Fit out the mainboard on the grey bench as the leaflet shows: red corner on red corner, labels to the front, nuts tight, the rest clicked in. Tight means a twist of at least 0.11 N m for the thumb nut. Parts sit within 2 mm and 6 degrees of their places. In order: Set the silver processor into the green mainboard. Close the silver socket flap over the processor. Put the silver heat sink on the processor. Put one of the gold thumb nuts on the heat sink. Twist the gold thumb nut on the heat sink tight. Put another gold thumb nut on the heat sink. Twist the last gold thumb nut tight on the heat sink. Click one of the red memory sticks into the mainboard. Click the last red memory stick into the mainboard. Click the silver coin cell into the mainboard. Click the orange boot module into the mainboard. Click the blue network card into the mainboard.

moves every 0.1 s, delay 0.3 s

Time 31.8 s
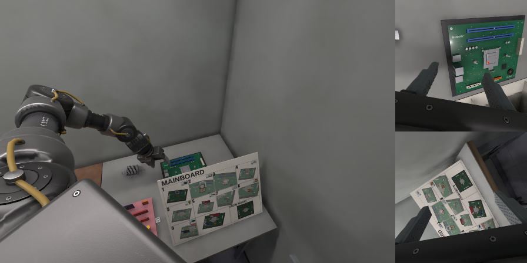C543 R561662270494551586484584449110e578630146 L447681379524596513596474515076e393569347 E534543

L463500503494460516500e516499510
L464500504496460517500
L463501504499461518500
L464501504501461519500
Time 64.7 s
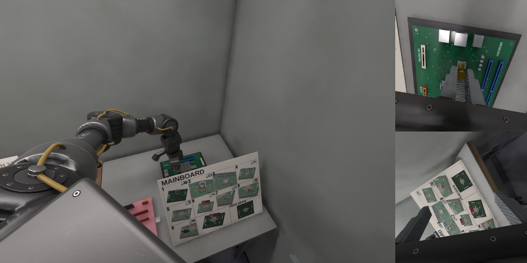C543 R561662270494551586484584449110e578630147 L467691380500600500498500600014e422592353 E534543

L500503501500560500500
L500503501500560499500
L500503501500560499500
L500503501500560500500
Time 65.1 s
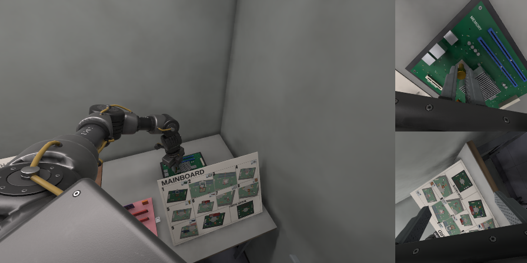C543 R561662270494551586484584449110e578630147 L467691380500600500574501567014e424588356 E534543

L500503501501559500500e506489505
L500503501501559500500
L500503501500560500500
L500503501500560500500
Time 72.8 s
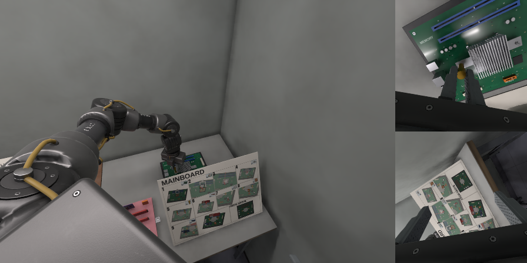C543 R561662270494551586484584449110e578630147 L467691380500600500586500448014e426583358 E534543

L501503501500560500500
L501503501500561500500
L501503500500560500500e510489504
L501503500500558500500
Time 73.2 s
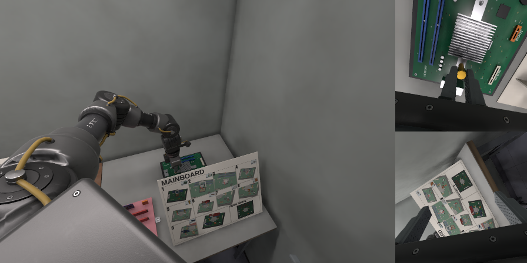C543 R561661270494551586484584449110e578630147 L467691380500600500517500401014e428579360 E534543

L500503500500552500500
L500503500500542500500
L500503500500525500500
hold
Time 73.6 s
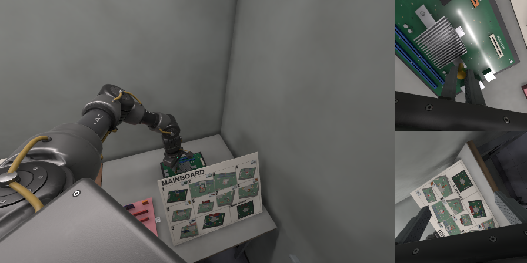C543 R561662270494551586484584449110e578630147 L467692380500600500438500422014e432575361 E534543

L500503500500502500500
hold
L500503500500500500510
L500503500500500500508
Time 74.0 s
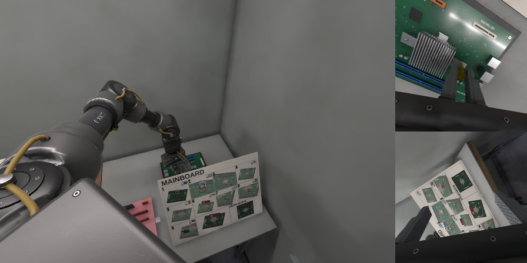C543 R561662270494551586484584449110e578630146 L467692380500600500417500444014e433574361 E534543

hold
hold
L500500500500498500500
L500499499500485500500
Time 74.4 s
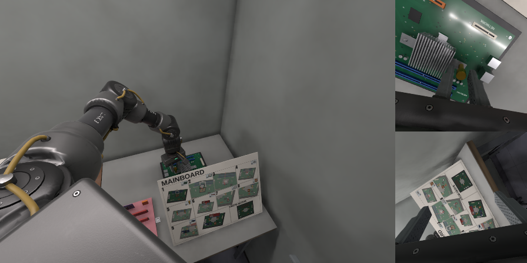C543 R561662270494551586484584449110e578630146 L467692380500600500417500444022e433574361 E534543

L500499499500469500500
L500500500500454500500
L500500501500445500500
L500500500500441500500
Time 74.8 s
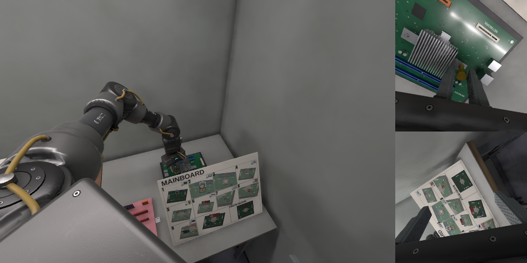C543 R561662270494551586484584449110e578630146 L467692380500600500432500427022e432575361 E534543

L500500500500441500500
L500500500500442500500e494507497
L500500500500441500500
L500500500500440500500
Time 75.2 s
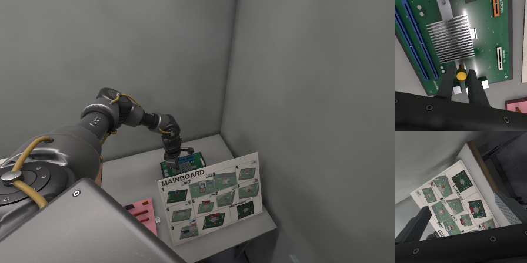C543 R561662270494551586484584449110e578630146 L467692380500600500507500400022e428580359 E534543

L500500500500440500500
L500500500500441500500
L500500499500441500500
L500499500500440500500
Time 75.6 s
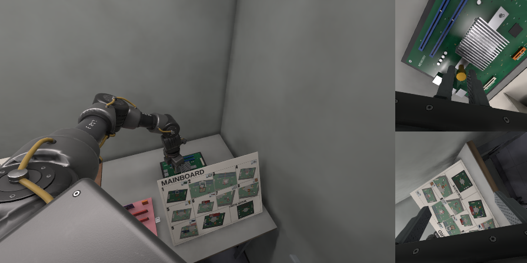C543 R561661270494551586484584449110e578630146 L467692380500600500581500441022e425583357 E534543

L500499500500441500500
L500500500500441500500
L500500500500440500500e499507497
L500500500499441500500
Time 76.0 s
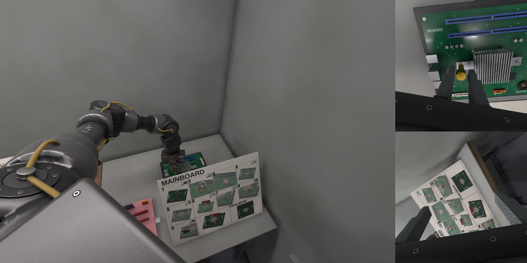C543 R561661270494551586484584449110e578630146 L467692380500600500598500522022e423587355 E534543

L500500500499440500500
L500500499500441500500
L501499500500440501500
L500500500500441500500
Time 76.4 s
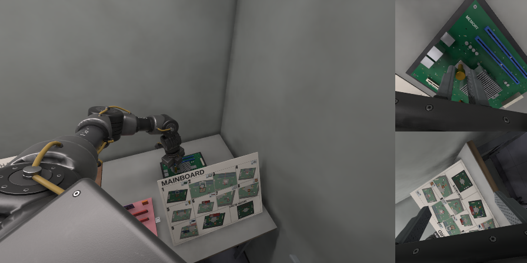C543 R561662270494551586484584449110e578630146 L467692380500600500547500588022e422591353 E534543

L500500500500441500500
L500500500500441500500
L501500500499441500500e500507496
L500500499499441500500
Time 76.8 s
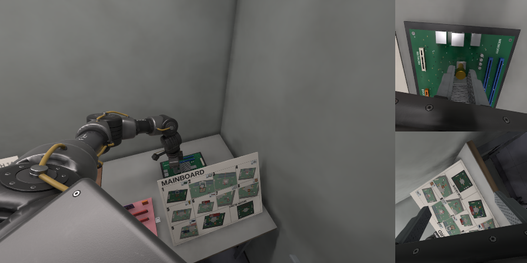C543 R561662270494551586484584449110e578630146 L467692380500600500463500593022e421595351 E534543

L500499500500442500500
L499500500500449500500
L500500500500459500493
L500500500500477500500
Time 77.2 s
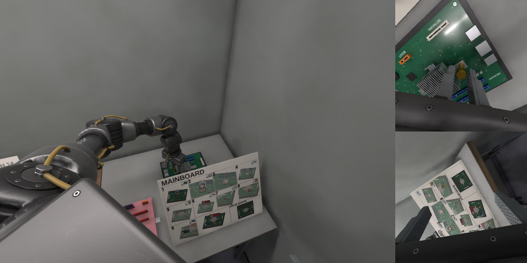C543 R561662270494551586484584449110e578630146 L467691380500600500406500533022e421599349 E534543

L501500499500492500493
L500500500500499500494
hold
L500500500500500500494
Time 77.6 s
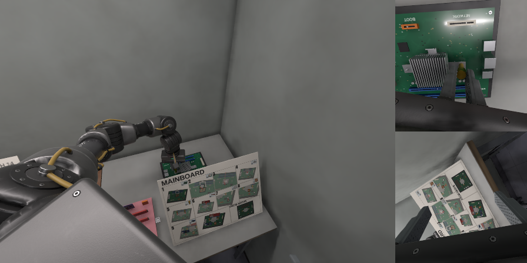C543 R561662270494551586484584449110e578630146 L467691380500600500400500495015e421601348 E534543

L500500500500503500504
L500501500500516500500
L500503500500531500500
L500503500500545500500
L500503500500554500500e501490506
L500503500500559500500
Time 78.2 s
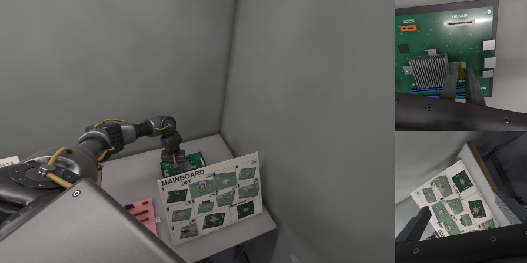C543 R561662270494551586484584449110e578630146 L467691380500600500401500510015e421600348 E534543

L500503500500560500500
L499503500500559500500
L499503500500559500500
L499503500500559500500
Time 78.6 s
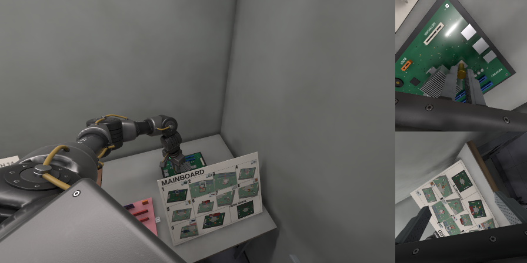C543 R561662270494551586484584449110e578630147 L467692380500600500436500577015e422596351 E534543

L499503500501560500500
L499503501501560500500e503489506
L499503501500559500500
L499503501500560500500
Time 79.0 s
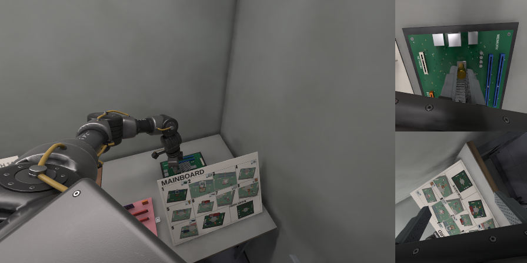C543 R561662270494551586484584449110e578630147 L467692380500600499517500599015e422592353 E534543

L499503501500560500500
L500503501501560500500
L500503501501560500500
L500503501501559500500
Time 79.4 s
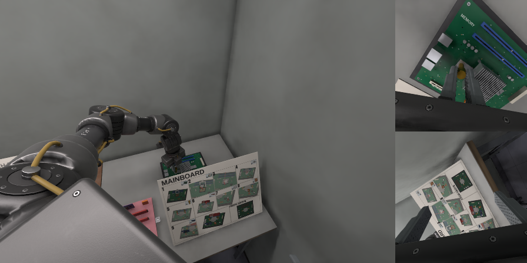C543 R561662270494551586484584449110e578630147 L467692380500600499585500552015e423588355 E534543

L500503501500559500500
L500503501500560500500e508488506
L500503501500560500500
L500502501500561500500
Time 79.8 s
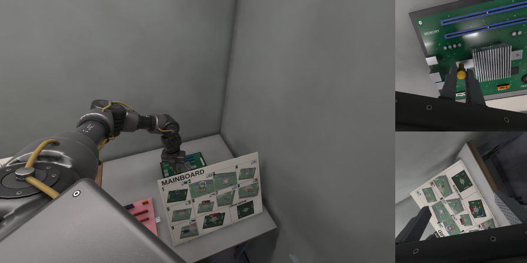C543 R561662270494551586484584449110e578630147 L467692380500600500595500469015e425585357 E534543

L500502500500560500500
L500501500500560500500
L499501500500560500500
L500501500500560500500
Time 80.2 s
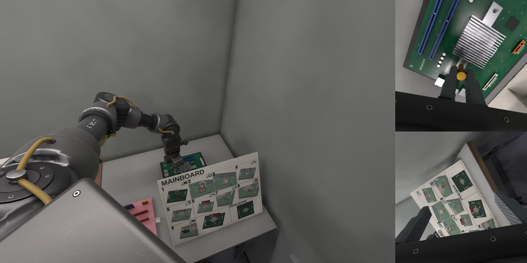C543 R561662270494551586484584449110e578630146 L467692380500600500538500408015e428580359 E534543

L500501501500558500500
L500500501500551500500
L500500501500541499500
L500500500500524500500
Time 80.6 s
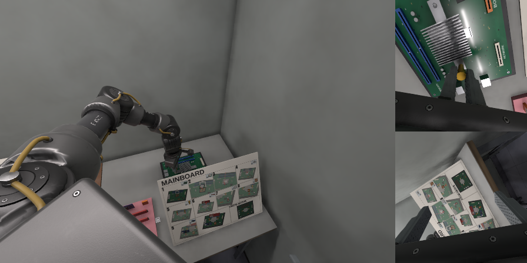C543 R561662270494551586484584449110e578630146 L467692380500600500455500411015e431576361 E534543

L500500500500509500500
hold
hold
L500500500500500500511
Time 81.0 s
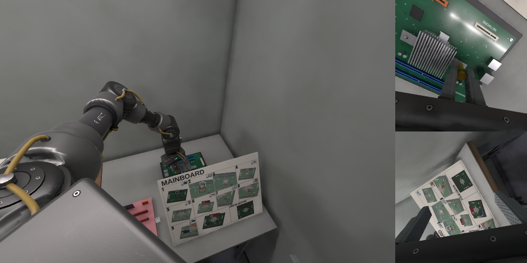C543 R561662270494551586484584449110e578630146 L467692380500600500418500442015e433574361 E534543

hold
hold
hold
hold
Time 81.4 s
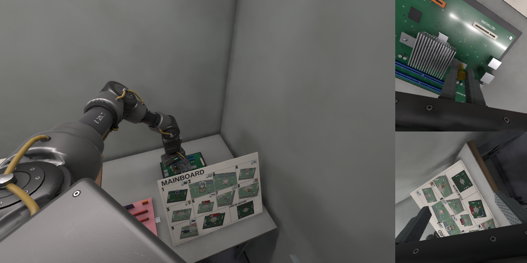C543 R561662270494551586484584449110e578630146 L467692380500600500418500443023e433574361 E534543

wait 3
L501500500
hold
hold
L500489499500499500500
L495479496500496500503
L477479487500487500500e467482497
L458486475500477500500
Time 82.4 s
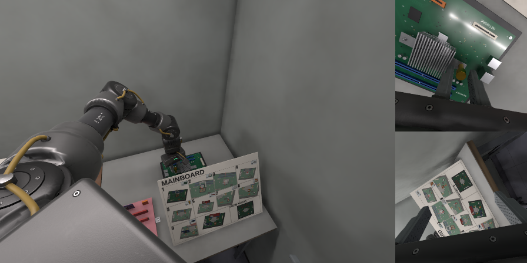C543 R561662270494551586484584449110e578630146 L467691379500600500418500443026e432573361 E534543

L447493469500472500500e441497483
L445497468500471500500e439500477
L445500468500470500500e445500475
L445501467499469500500e448495473
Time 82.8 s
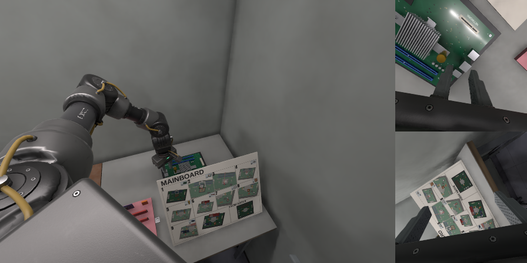C543 R561662270494551586484584449110e578630146 L452684371500600500438500422028e414568358 E534543

L447500468499470500500
L446500468500470500500
L446500467500470500500
L448500465500469500500
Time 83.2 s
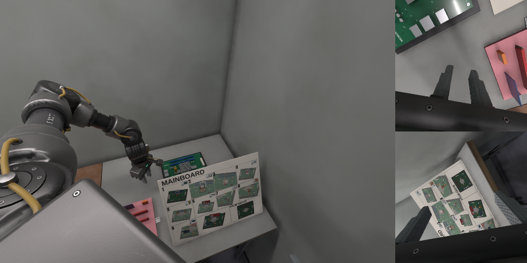C543 R561662270494551586484584449110e578630146 L429684358500600500477500403028e391567346 E534543

L466500459500464500500
L488500452500460500500
L516500451500462500500
L536500455500467500500
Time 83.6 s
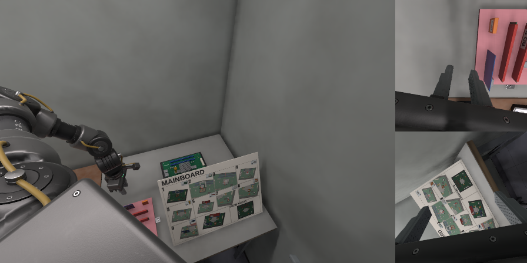C543 R562662270494551586484584449110e579630146 L410684343500600500524500403028e376563333 E534543

L546500458500469500500
L548500458499469500500
L548500458499470500500
L547500459500470500500
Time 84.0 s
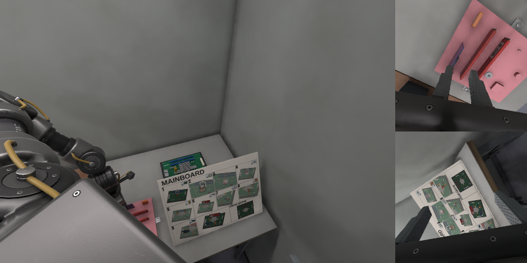C543 R561662270494551586484584449110e578630146 L421684323500600500569500427028e379568336 E534543

L546503460500471500500e555545522
L541506465500474500500e560544518
L530512474500481500500e550536511
L516514486500489500500e529523503
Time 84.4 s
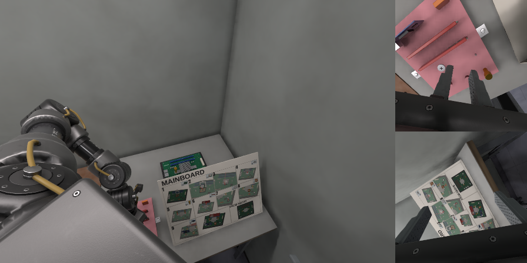C543 R561662270494551586484584449110e578630146 L441685306500600500593500463028e398584346 E534543

L505511493e511511500
Le503503500
hold
hold
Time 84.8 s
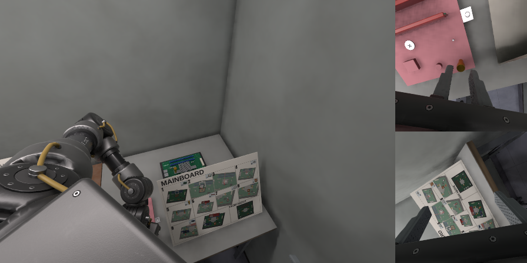C543 R561662270494551586484584449110e578630146 L449689298500600500598500481028e412595348 E534543

hold
hold
L500506501
L500513501
